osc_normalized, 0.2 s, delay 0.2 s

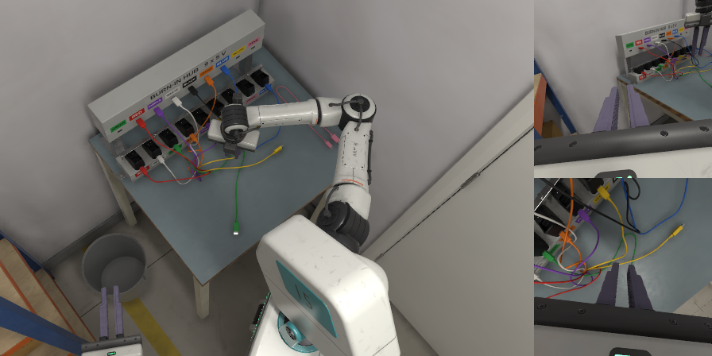R 377 -452 896, 3 -13 -99, -99 -13 -1, 17. L 496 43 965, 51 -84 -17, -86 -51 -4, 16. Base. Camera 185 185 2254, 5 -40 -91, -93 -35 10

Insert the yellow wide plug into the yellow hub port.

[-0.232, -0.225, -0.103, 0.025, -0.008, -0.329, 0.74, 0.000, 0.000, 0.000, 0.000, 0.000, 0.000, 0.75, 0.000, 0.000, 0.000]
